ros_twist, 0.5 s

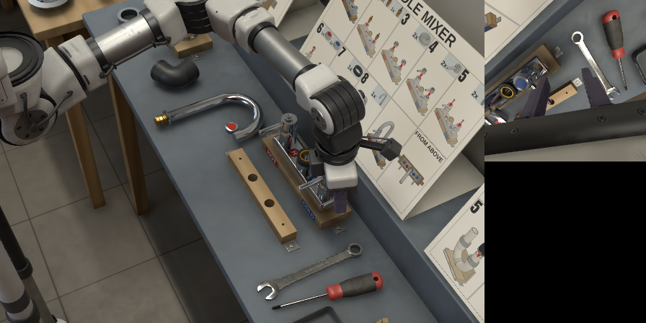R 685 -326 148, 12 -1 -99, -39 -92 -4, 48. Base. Camera 214 -896 1108, 29 57 -77, 90 -45 0

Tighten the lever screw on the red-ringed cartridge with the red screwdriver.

twist: {linear: {x: -0.005, y: -0.189, z: -0.104}, angular: {x: -0.08, y: -0.12, z: 0.33}}
gripper: {position: 0.048}
cmd_vel: {linear: {x: 0.000, y: 0.000}, angular: {z: 0.000}}
